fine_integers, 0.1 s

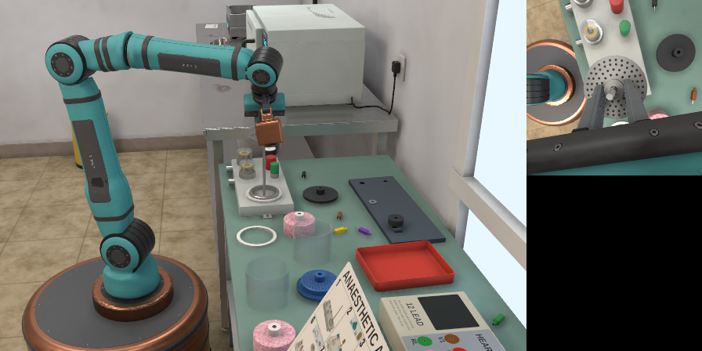R 492 35 243, -7 37 -93, 99 17 0, 25. Base. Camera 685 -1605 849, -11 90 -41, 99 11 -1
49164,3473,24342,-18164,-21583,-3568,2533,0,0,0

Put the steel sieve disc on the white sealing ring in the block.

49163,3457,18539,-18197,-21598,-3565,2098,5,1,0
